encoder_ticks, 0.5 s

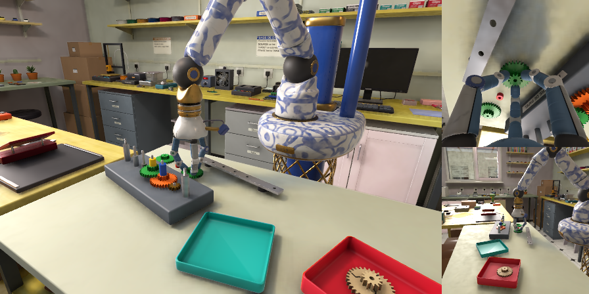R joints 13 36 -8 113 9 32 -19, 463 -137 22, 0 0 -100, 99 -12 0, 23, tips 0 -20 146, 17 10 147, -16 9 147. Torso joints 566. Camera 945 296 327, -77 -53 -36, -57 82 1
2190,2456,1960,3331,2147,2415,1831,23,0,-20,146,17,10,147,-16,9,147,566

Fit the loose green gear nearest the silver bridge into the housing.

2186,2430,1954,3328,2141,2445,1836,6,0,-7,141,3,2,139,-3,2,139,567
